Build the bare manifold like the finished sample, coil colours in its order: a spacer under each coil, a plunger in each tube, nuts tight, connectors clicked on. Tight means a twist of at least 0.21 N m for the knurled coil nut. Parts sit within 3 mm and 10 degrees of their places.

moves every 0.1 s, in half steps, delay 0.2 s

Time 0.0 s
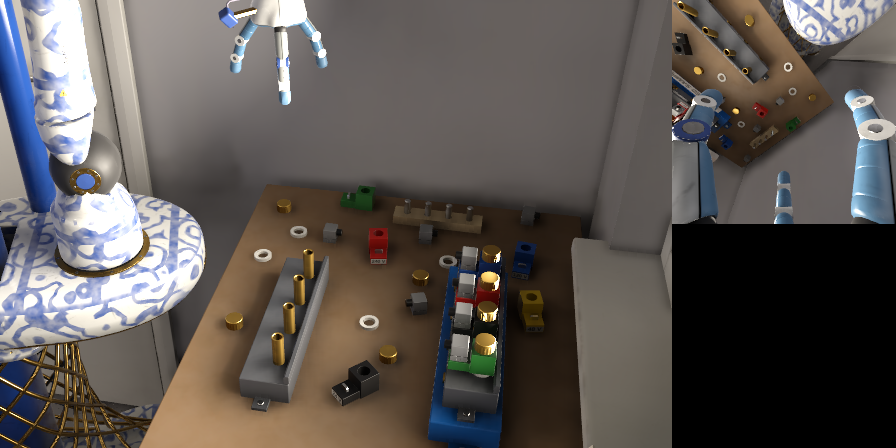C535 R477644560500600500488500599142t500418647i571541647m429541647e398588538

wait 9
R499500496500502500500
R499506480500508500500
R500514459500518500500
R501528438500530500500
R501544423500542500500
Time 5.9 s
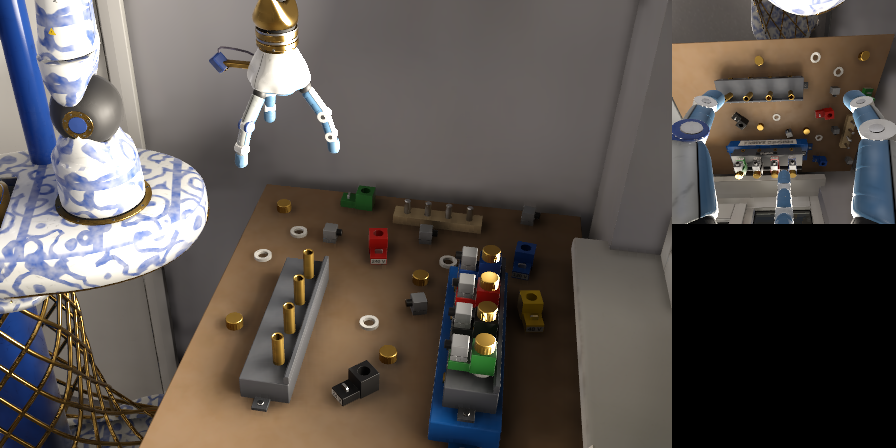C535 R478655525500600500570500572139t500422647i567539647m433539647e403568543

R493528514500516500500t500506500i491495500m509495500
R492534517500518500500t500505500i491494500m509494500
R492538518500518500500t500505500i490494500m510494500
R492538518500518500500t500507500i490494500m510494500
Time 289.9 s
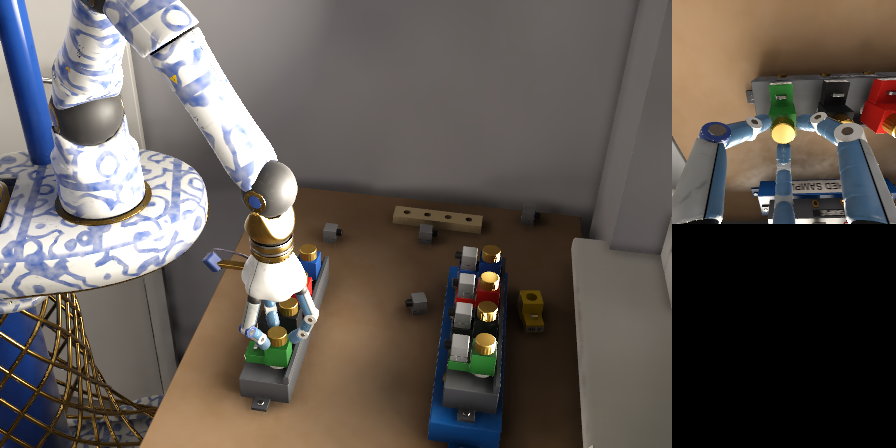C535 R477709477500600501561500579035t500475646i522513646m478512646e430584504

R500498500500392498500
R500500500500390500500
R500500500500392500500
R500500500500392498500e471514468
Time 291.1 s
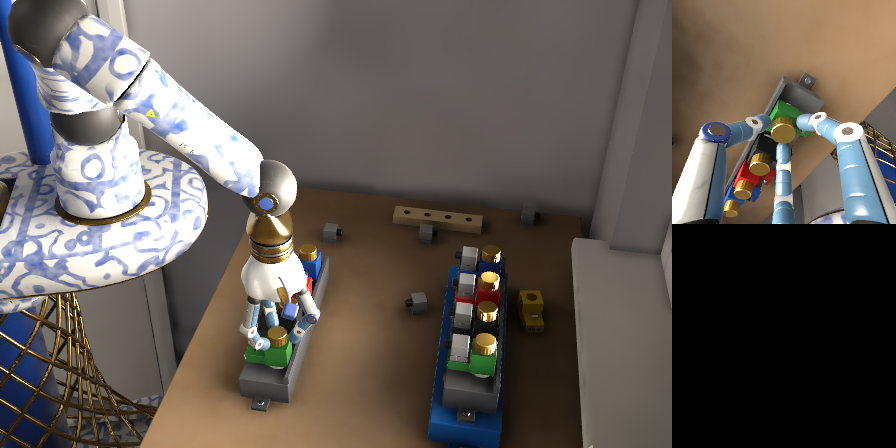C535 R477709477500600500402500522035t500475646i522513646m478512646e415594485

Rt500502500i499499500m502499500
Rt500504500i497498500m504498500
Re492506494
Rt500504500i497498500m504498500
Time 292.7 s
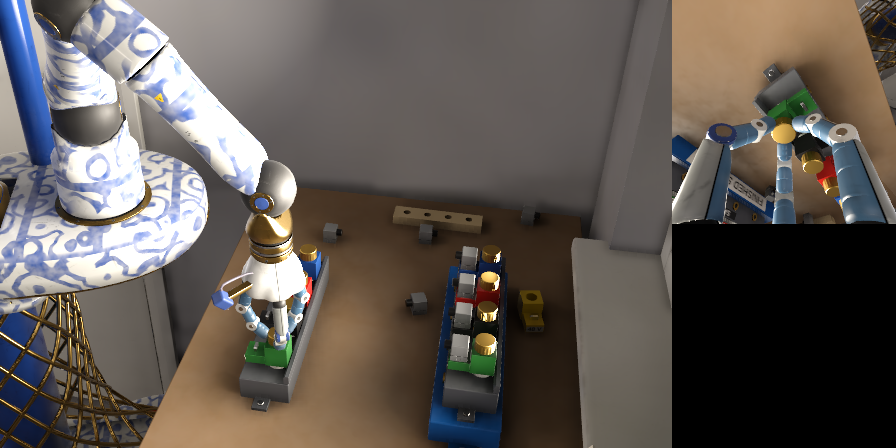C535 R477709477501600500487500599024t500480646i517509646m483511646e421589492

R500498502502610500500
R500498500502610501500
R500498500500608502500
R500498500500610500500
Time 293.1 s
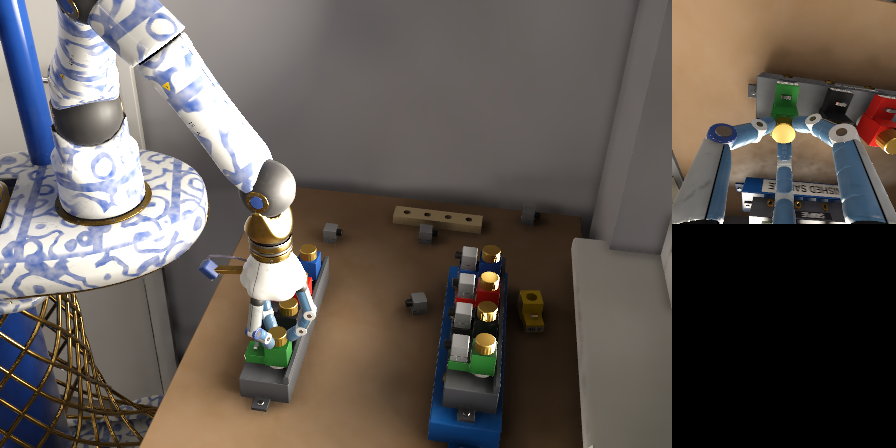C535 R477709477501600500563499578024t500480646i517509646m483510646e426586499

R500498500500608500500
R500498500500606500500
R500498502500610500500
R500498502502610500500
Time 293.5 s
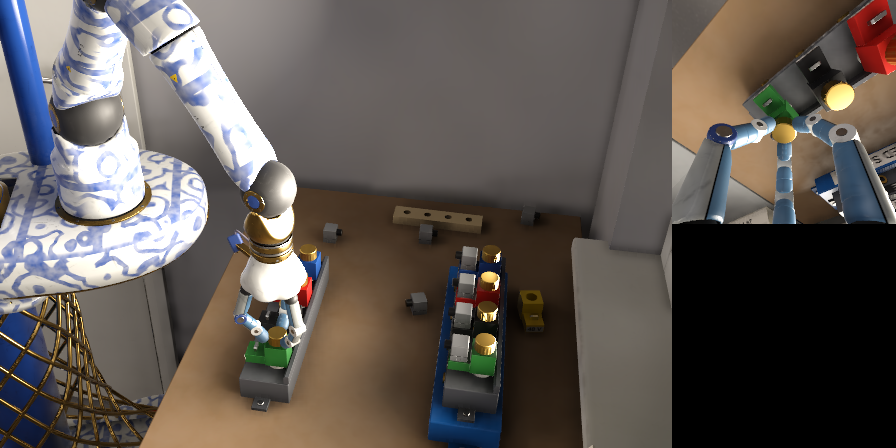C535 R477709477500600500600500499024t500480646i517509646m483510646e432584506

R500500500502608500500
R500498500500608502500
R500498502500608502500
R500500502500608500500
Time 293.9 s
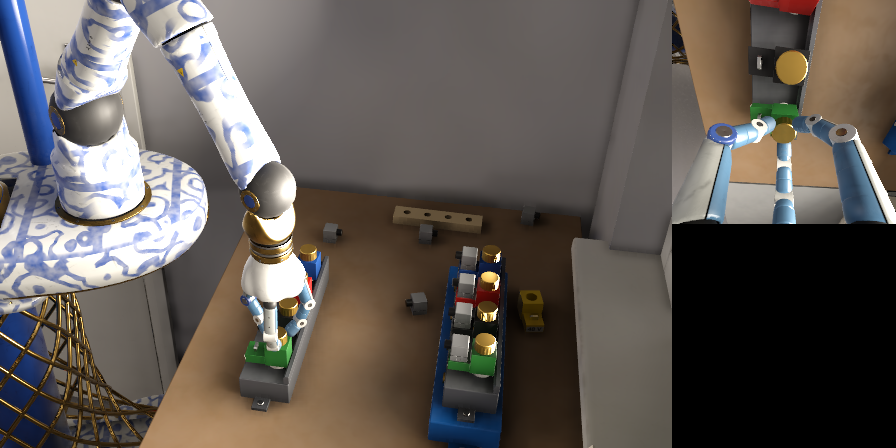C535 R477709477500600500575500434024t500480646i517510646m483510646e435584509

R500498502500610500500i488495494m512489493e515498519
R500498502500608500500
R500500500500608500500
R500498502500610500500
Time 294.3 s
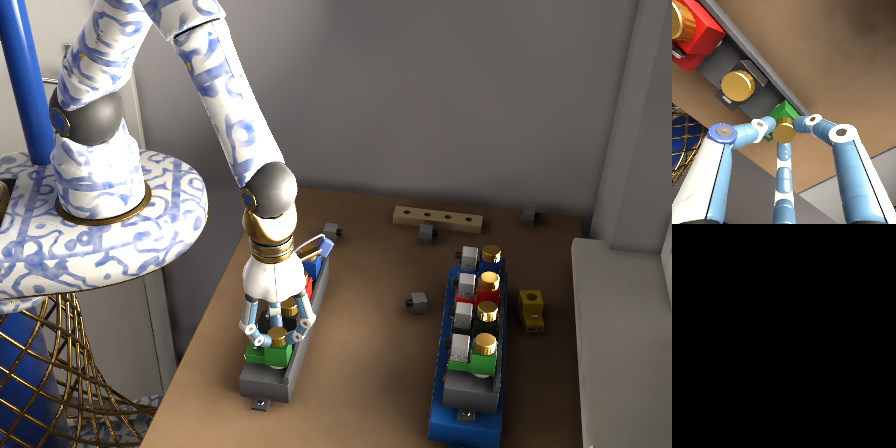C535 R477709477500600500505500400024t500481646i517510646m482510646e440584514

R500498502500610502500
R499500502500608502500
R499500502500608500500
R499500502500608500500
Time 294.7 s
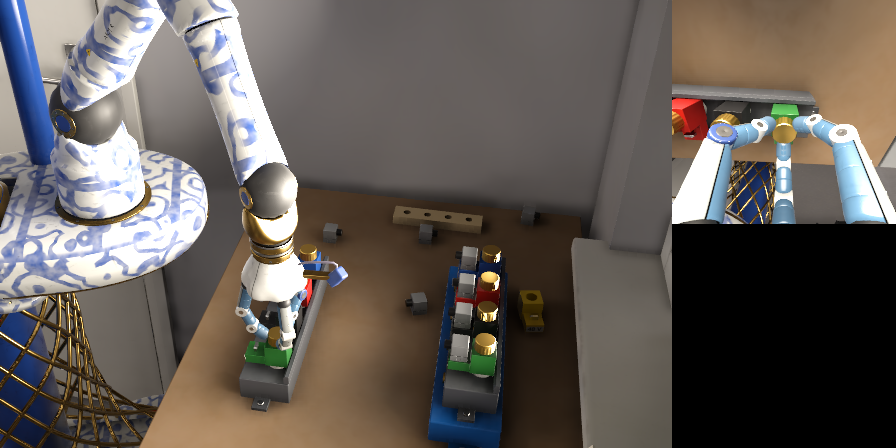C535 R477709477500600501431500428024t500481646i517510646m482510646e444584519

R500500502500608502500
R500500502500610502500
R499500502500610502500e518508522
R499500502500610500500
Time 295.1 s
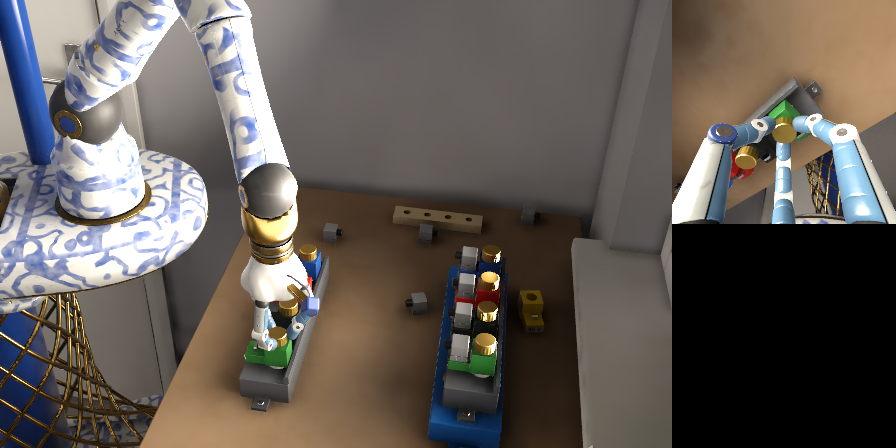C535 R477709477500600500400500499023t500481646i517510646m483509646e449586524

R500500502500610502500
R499500504502610501500
R499500504502602501500i486495494m512491493e542526543
R500500502500564502500
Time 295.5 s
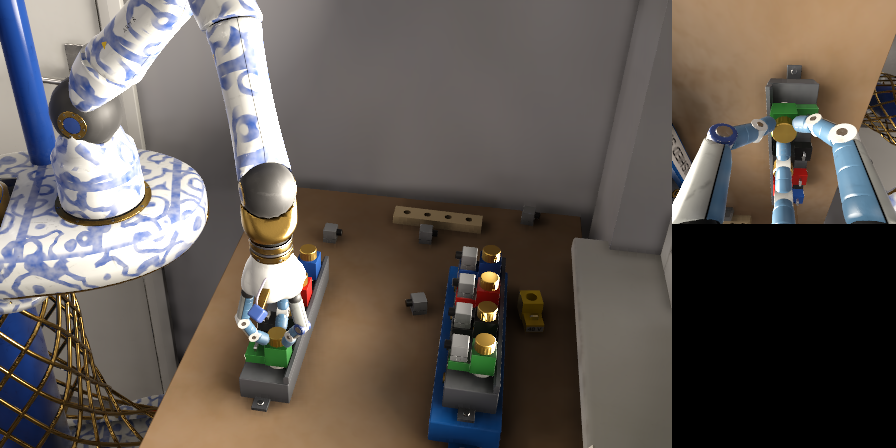C535 R477709477500600500430500572023t500481646i518510646m483509646e453588529

R500500502500524502500
R500500502500504500500
hold
hold
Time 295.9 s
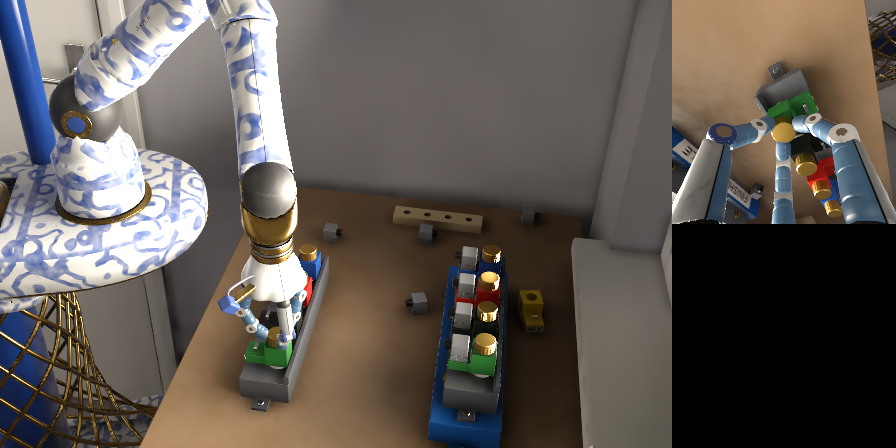C535 R477709477500600501464500593023t500480646i517509646m483509646e459591535

R500500500500500500500i487496494m512493494
hold
hold
hold
R500500500500500500500
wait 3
Rt500509496m511492494
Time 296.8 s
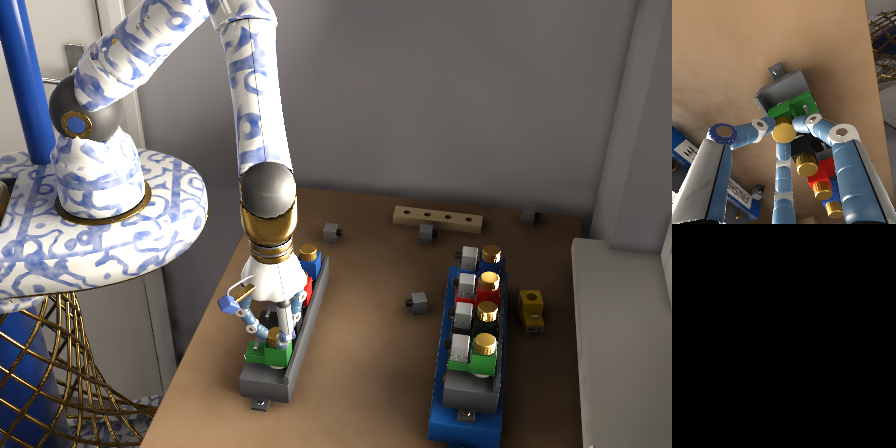C535 R477709477500600500464500593023t500481646i517510646m483509646e459591535

R500500502t500504498i494498497m506496497
R500500502502498500500t500499500i500500501m500500501e506506507
Ri501501500m499501500e511508510
R500500502500492500500t500499500i501501500m498501500
R500500502500456500500t500498499i502501499m498501499
R498500500500414500500t500497500i502502500m497502500
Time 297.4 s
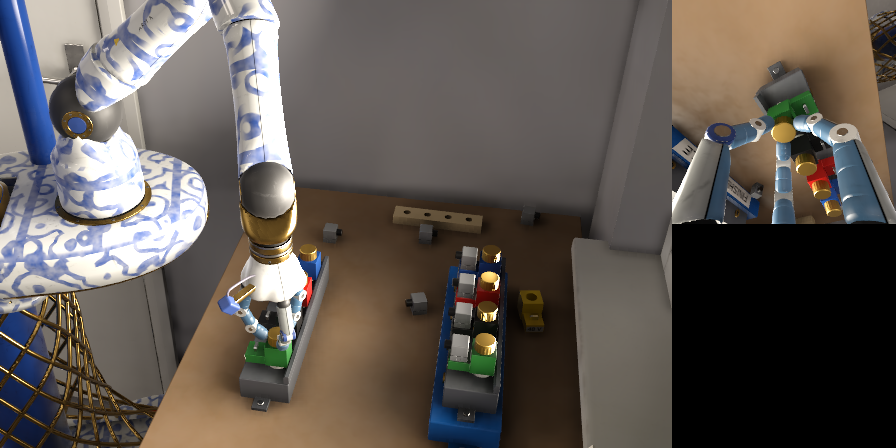C535 R477709477501600500462500593027t500478646i519511647m482510647e460592536

R500500498500394500500i503501500
R500500500500390498500i501501500
R500500500498390499500t500499500i501501500m498501500e469480469
R500500500498390499500t500499500
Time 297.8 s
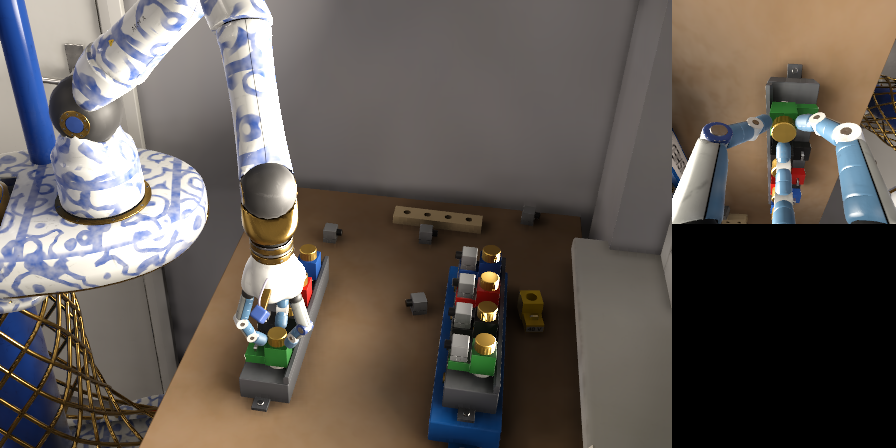C535 R477709477500600501416499554032t500476646i521512646m479511646e457590533

R500500500500392498500m499501500
R500500500500392500500
R500498498500390500500
R500498500500392500500
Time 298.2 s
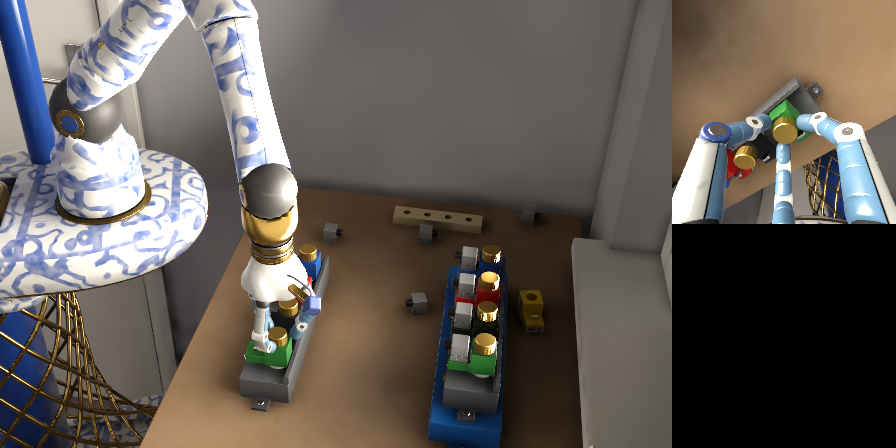C535 R477710478500600500403500476035t500475646i522513646m478512646e451586527

R500498500500390498500
R500498500500390498500
R500500498500390500500i501500500
R500500500500390500500
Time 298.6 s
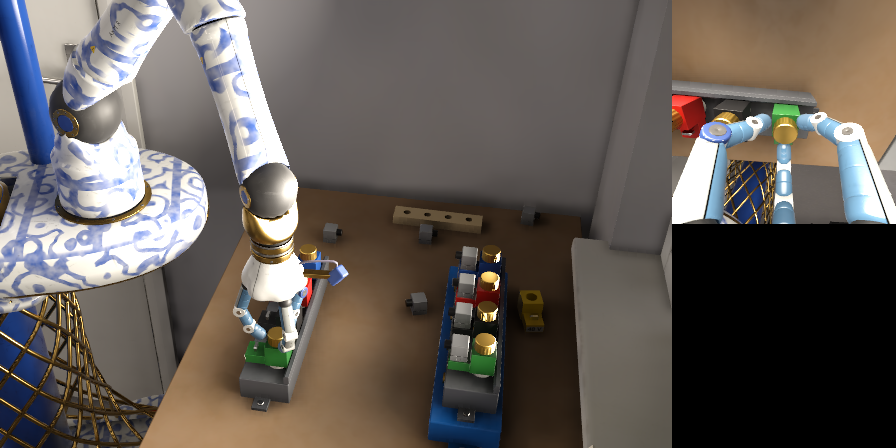C535 R477709477500600500450500414035t500475646i522513646m478513646e447585522

R500500500500390500500
R500498500500392500500
R500498500500392500500
R500500500500392500500
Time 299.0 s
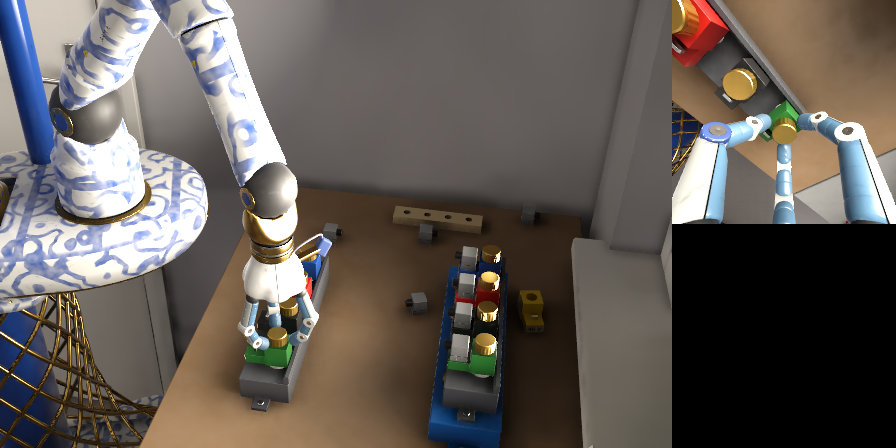C535 R477709477500600500528500404035t500475646i522513646m478513646e442584517

R500500500500392500500
R500500500500392500500
R500500498500390500500e474502470
R500500500500390500500
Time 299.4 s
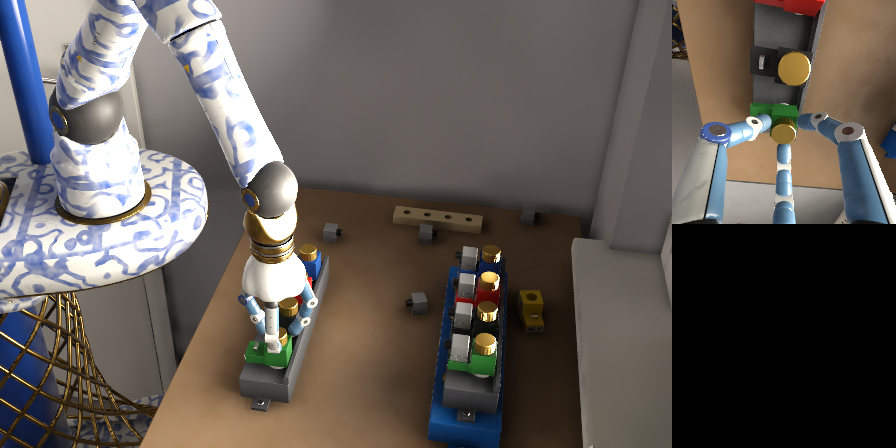C535 R477709477500600500589500454035t500475646i522513646m478513646e438583512

R500498500500390500500
R500500500500392500500
R500500500500392500500
R500500500500392500500
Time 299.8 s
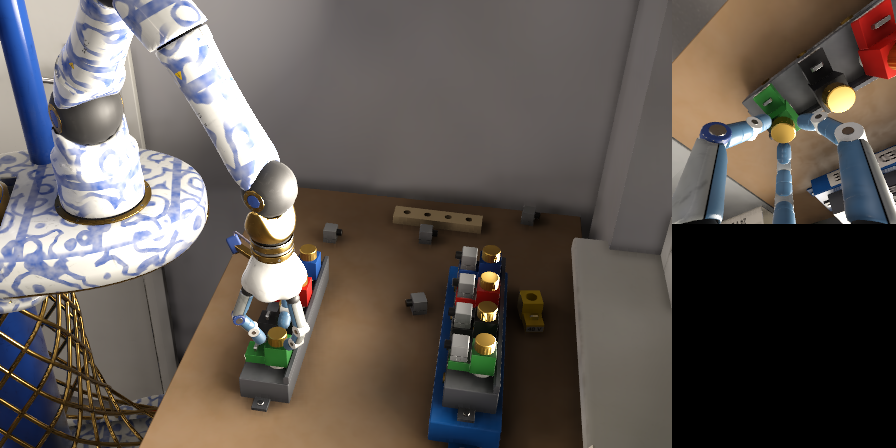C535 R477709477500600500595500533035t500475646i523513646m478513646e433584506

R498500500500390500500
R500500500500392500500
R500500500500392500500
R500500500500390500500
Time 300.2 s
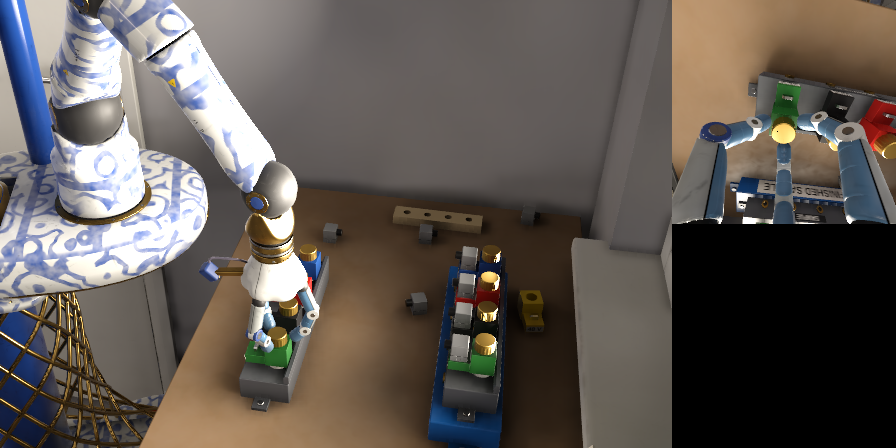C535 R477709477500600500543500590035t500475646i523513646m478513646e429585501

R500500500500390500500
R500498498500390500500
R500500500500390500500
R500500500500392500500e471518468
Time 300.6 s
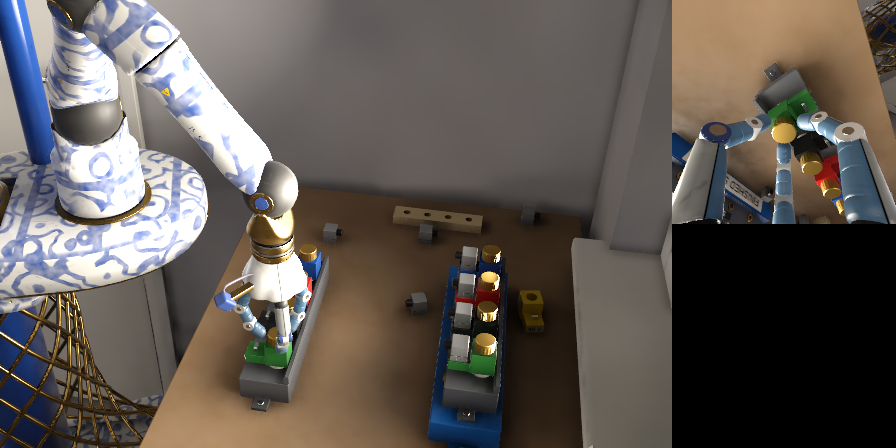C535 R477709477500600500463500593035t500475646i523513646m478513646e424587496

R500500500500392500500
R498500499500400500500e465528460
R500500500500436498500
R500500500500476498500
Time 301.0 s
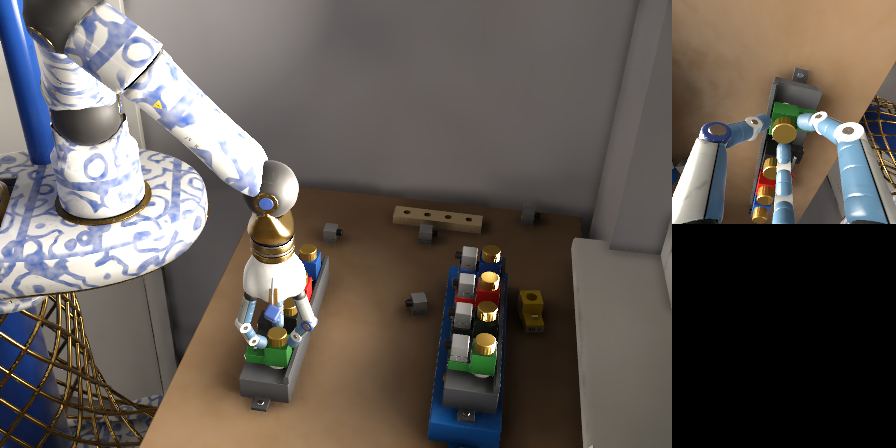C535 R477709477500600500408500539035t500475646i523513646m478513646e419591489

hold
hold
Rt500502500i498499500m502499500e493508489
Rt500505500i496498500m504498500
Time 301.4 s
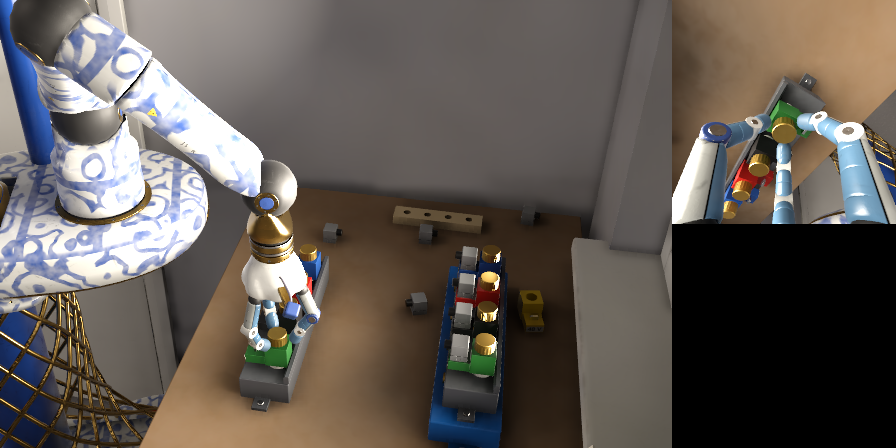C535 R477709477500600500402500520035t500475646i523513646m478513646e415593485

Re491510488
Rt500505500i496498500m504498500
Rt500505500i496498500m504498500
R500500500500508500500t500499500m500500501
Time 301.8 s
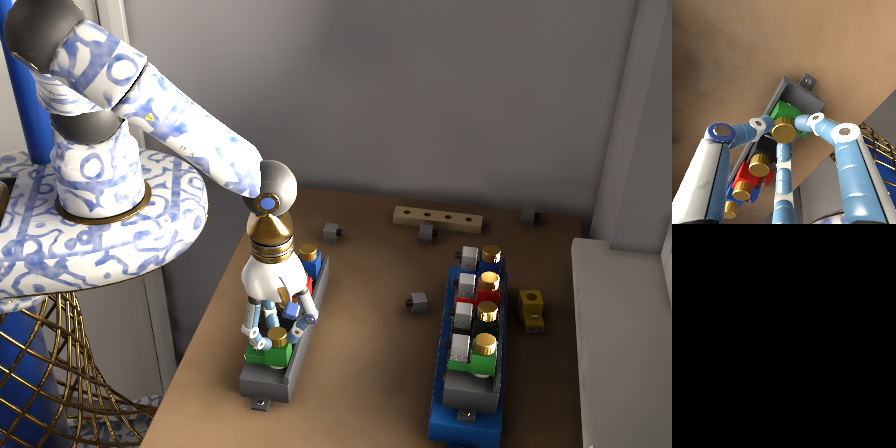C535 R477709477500600500402500521027t500479647i519511646m481511647e414595483

R500500500500542500500t500501499i499499499m502499499
R500500500502580500500t500509496i490494495m511493494
R500500500502600500500t500517492i482490489m520488488
R500498500500606500500t500521489i475487485m525484484e521482526
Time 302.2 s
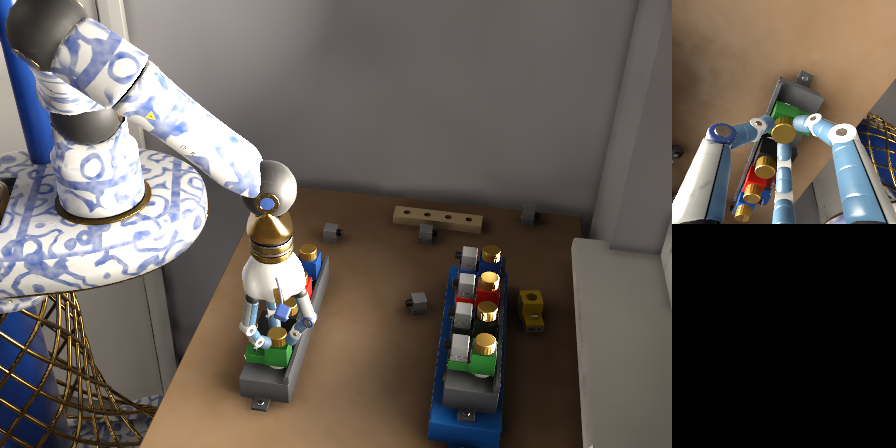C535 R477709477500600500408500540026t500479647i518510646m482511647e415594484

R500498500500604500500
R500498500500604500500m523484485
R500496500500606502500t500519490
R500496500500604502500
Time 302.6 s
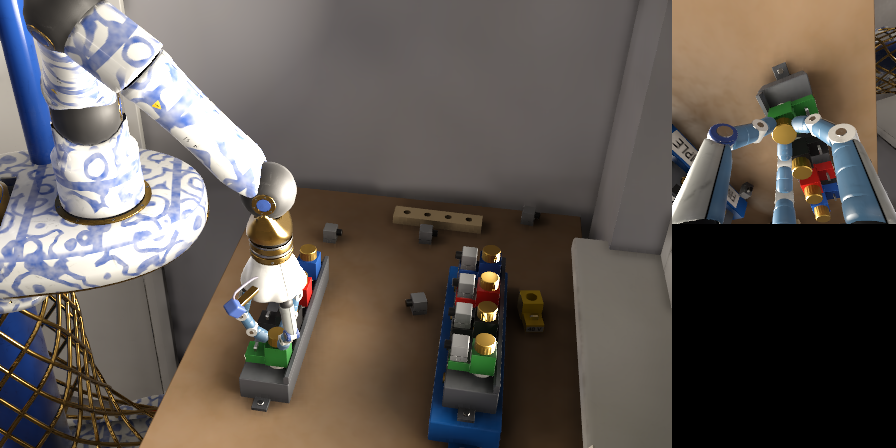C535 R477710477501600500462500593022t500482646i517509645m484510646e419591489

R500496500500604500500
R500496502500606500500
R500496502500604500500
R500496500500604500500
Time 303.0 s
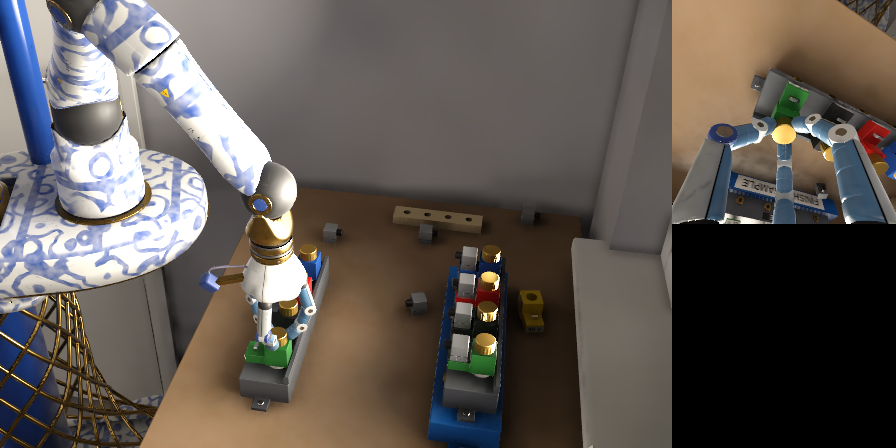C535 R477710477500600500538500593022t500481646i517509646m484510646e424587495

R500496500500606500500
R500496500500604500500
R502496500500604500500
R502496500502604501500e515496519
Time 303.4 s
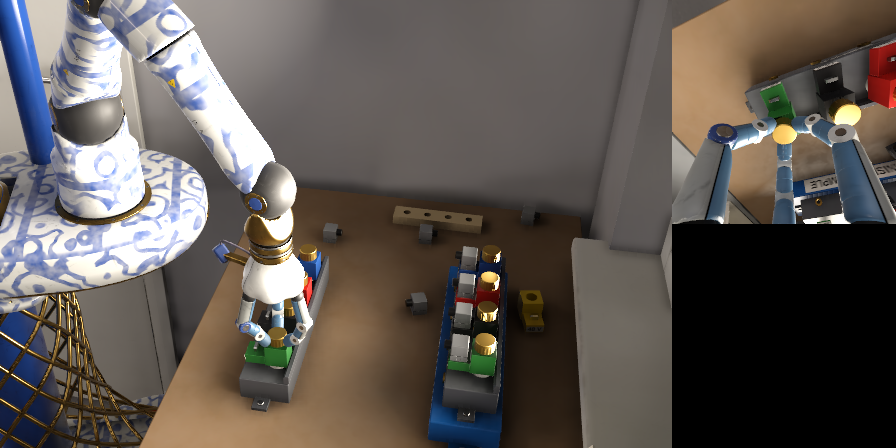C535 R477710477500600500592500540022t500481646i517509646m484510646e429585501

R500496500502606500500
R500496500500606500500
R500496500500604500500
R500496500500604500500
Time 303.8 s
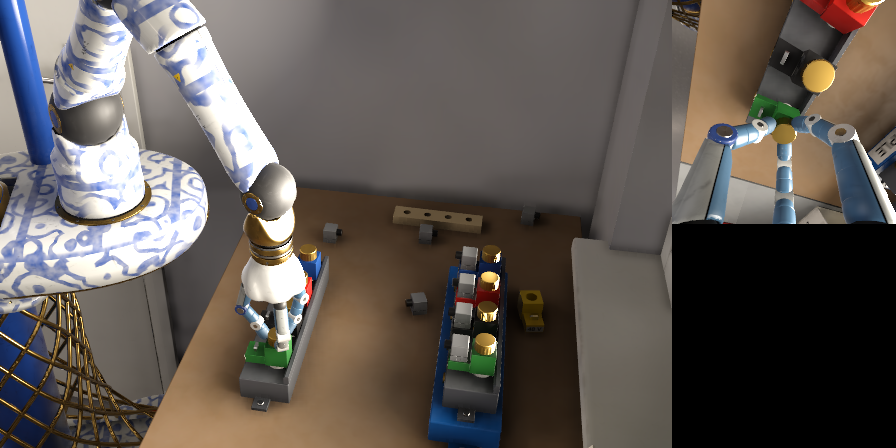C535 R477710477501600500594500465022t500481646i517509646m484510646e433584506

R500496500500600500500i476489485m522484484
R500496500500592502500
R500496500500582500500
R500496500500574500500
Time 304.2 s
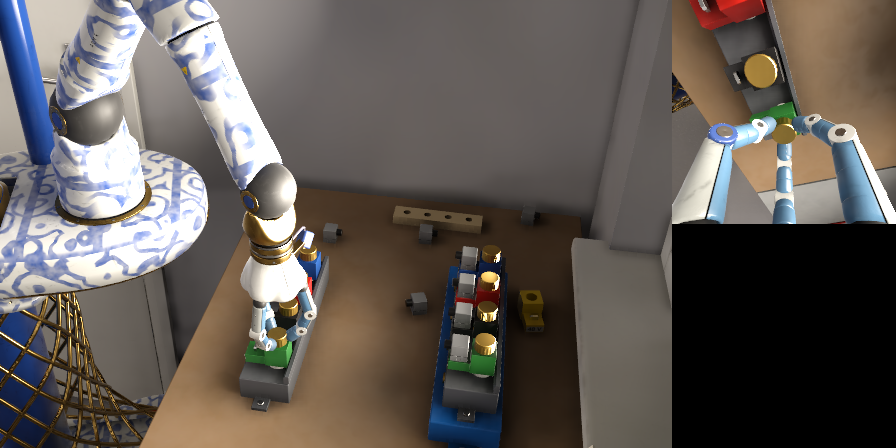C535 R477710477500600500545500411022t500481646i516509646m483510646e437584511

R500496500500564500500
R500498500500556500500
R500496500500552500500
R500496500500552500500e504500507
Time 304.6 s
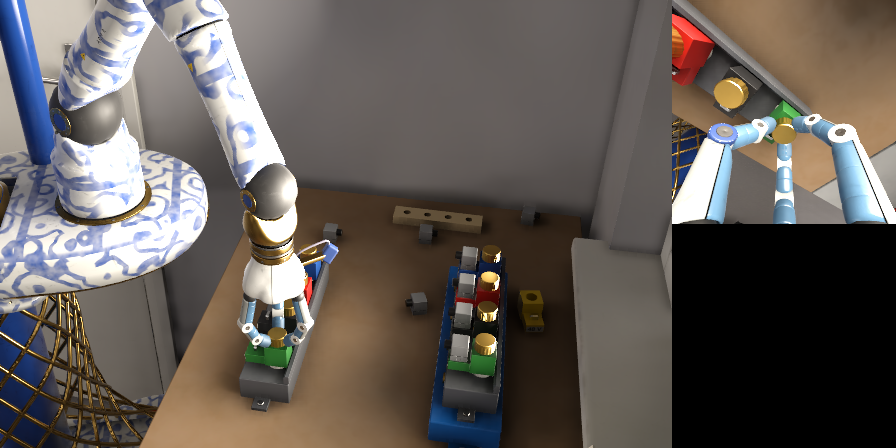C535 R477710477500600500490500401022t500481646i517509646m484510646e441584515

R500498502500552500500m521482484
R500496500500550500500
R500496500500538500500
R500496500500526500500i474491485m520481485
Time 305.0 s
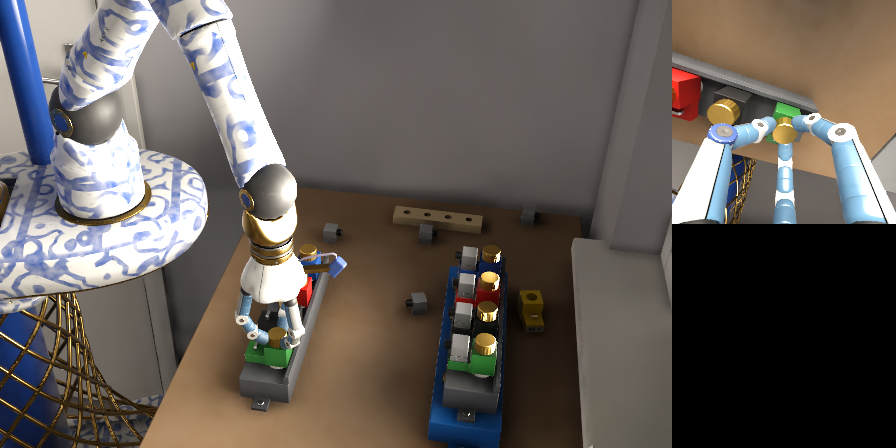C535 R477710477500600500458500409022t500481646i518508646m484511646e442584516

R500496500500520500500
R500498500500518500500i473493485m519478485
R500498502500518500500
R500496502500518500500
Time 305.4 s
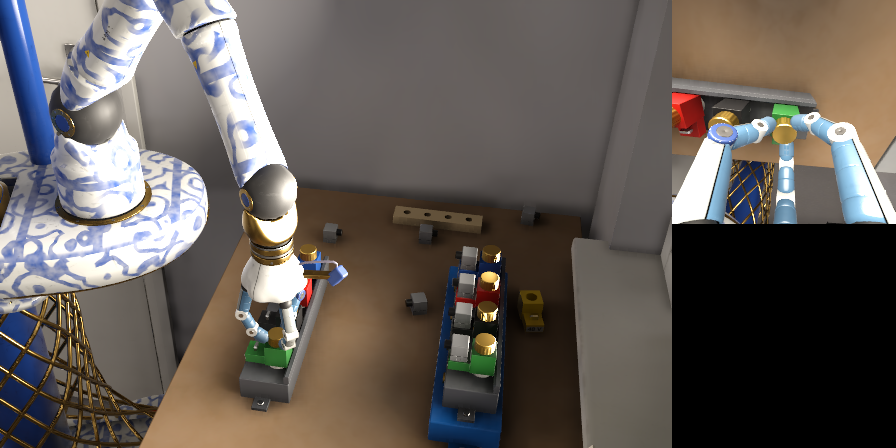C535 R477710477500600500442500419022t500481646i518507646m485513646e443584518

R500496502500518500500i473495485m518476484
R500498502500518500500
R499498502500518500500i472497485m518474484
R499498502500520500500
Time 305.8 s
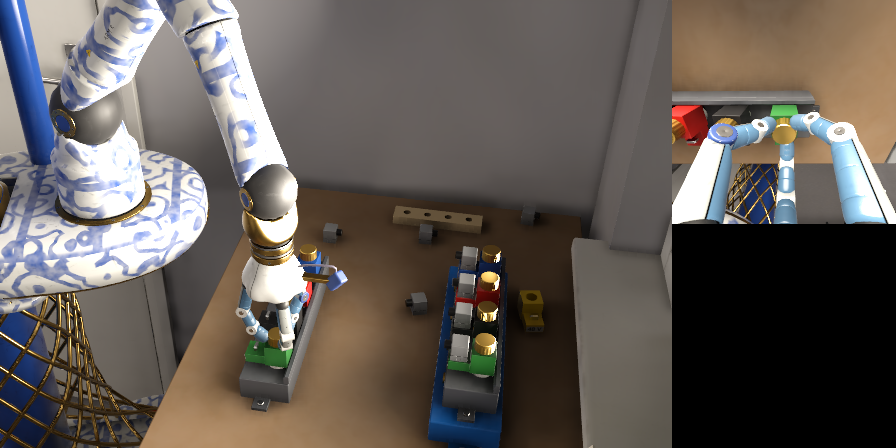C535 R477710477500600500432500426022t500482646i518506645m485513646e444584519

R499498502500520500500
R500500500500494500500
Rt500517491i470498484m523482483
hold
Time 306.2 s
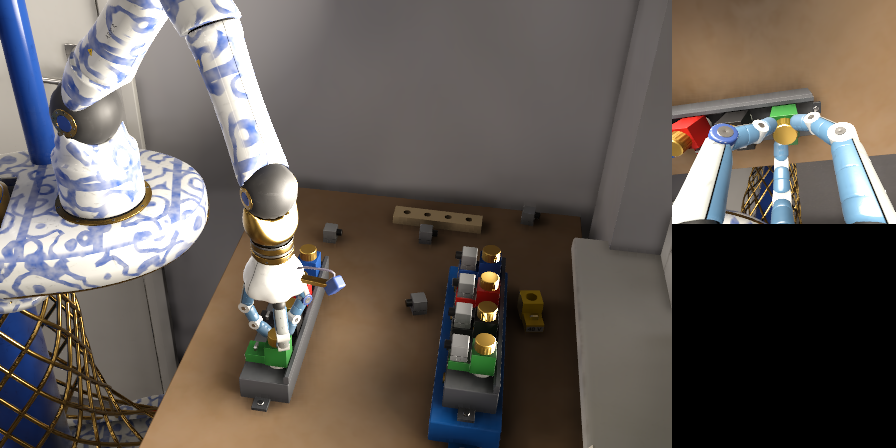C535 R477710477500600500424500435022t500483645i518507646m481506646e445584520

R498498500m524485484
hold
Rt500511495i482498492m515491492
Rt500502499i497500499m503498499
Rt500499500i501500500m499500500
Rt500498500i501501500m499500500
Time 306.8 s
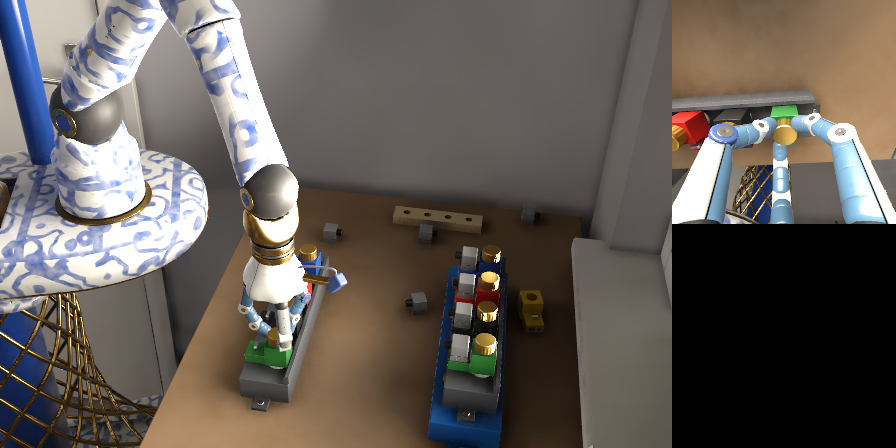C535 R477710477500600500429500430023t500482645i517508646m480506646e445584519

Rt500498500m498500500
Rt500498500i501502500m498501500
Rt500497500i502502500m497501500
Ri502502499
Ri501502500m499502500
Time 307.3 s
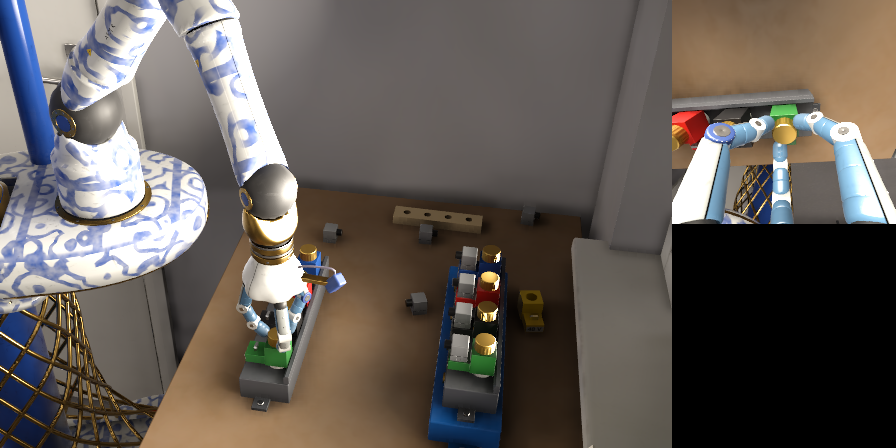C535 R477710477500600500428500430029t500479646i520509646m478507647e444584519

R500492500t500496500i503503500m498504500
R500476500t500495500i503503501m499505500
R506466509500494500500m499505500
R520472528500480500500
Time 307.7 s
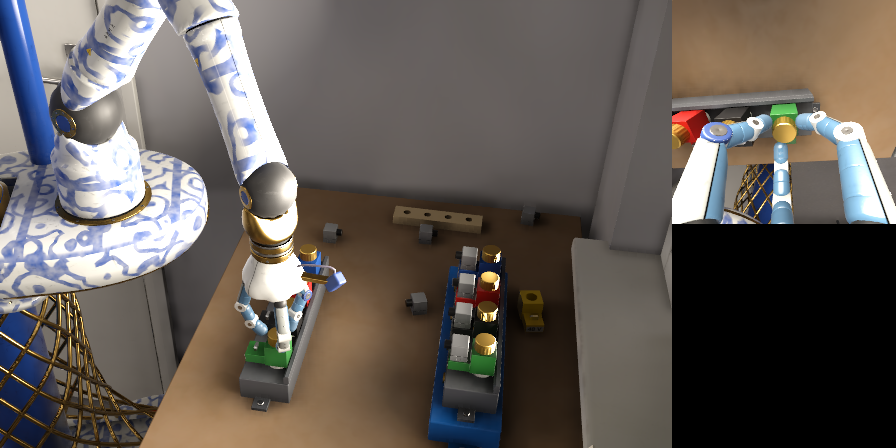C535 R477707477500600500428500430037t500474646i523512646m476511647e443583520

R538484552500470500500i501501500
R554496573500464500500
R564502587500460500500
R569504592500460500500
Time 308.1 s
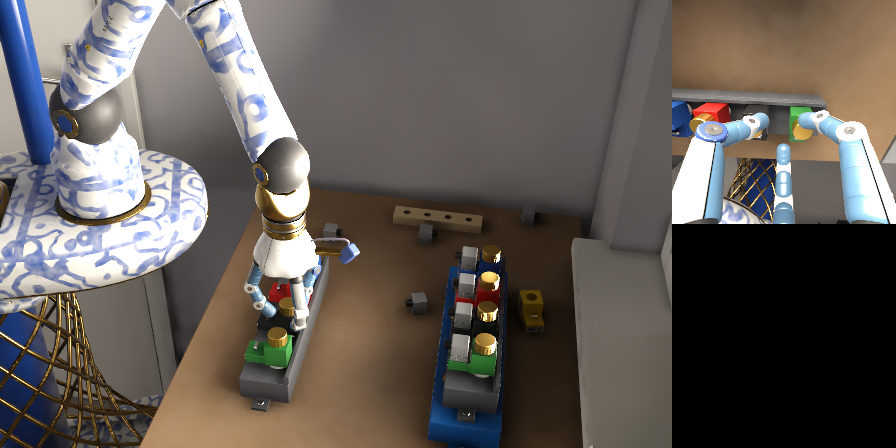C535 R483703485500600500440500420041t500472646i524514646m475514647e442581524

R570506594500462500500
R568510594500464500500
R568512594500466500500
R570512594502466500500
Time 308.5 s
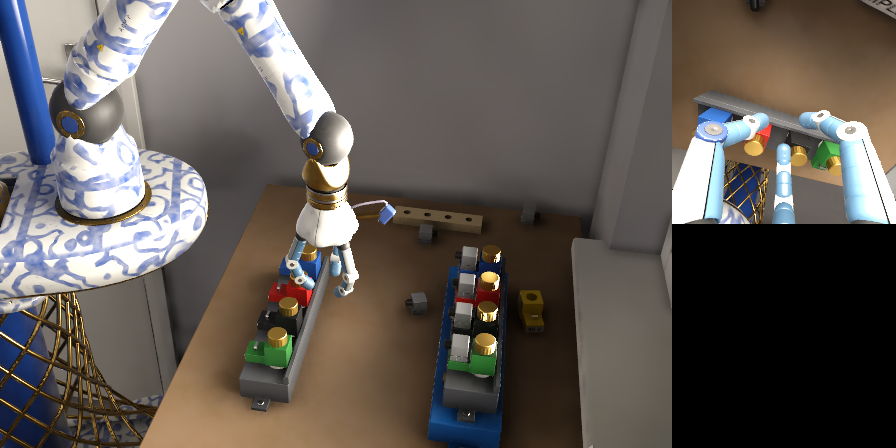C535 R497705505500600500466500406041t500472646i525514646m475514647e447583531

R572512595501466498500
R570514596501468498500
R568516596500468500500
R570518594500468500500
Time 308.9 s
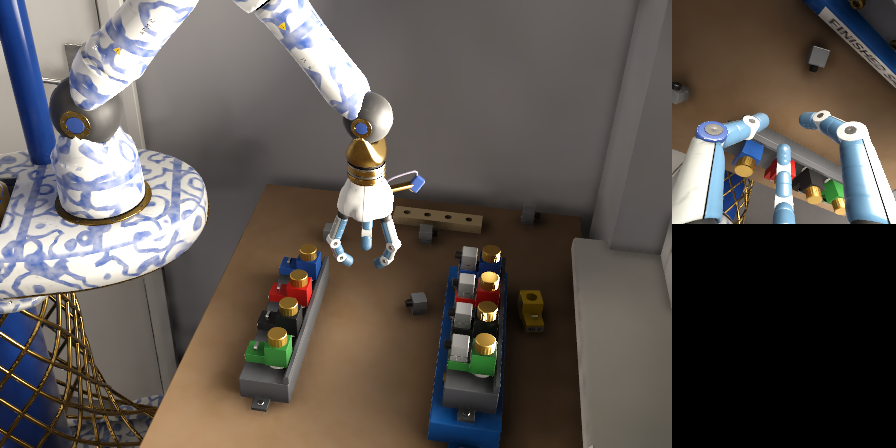C535 R512708525500600500490500400041t500472646i525514646m475514647e454587539

R572520595501470498500
R570522594501472498500
R570522594501472498500
R569524592500474498500e541560533
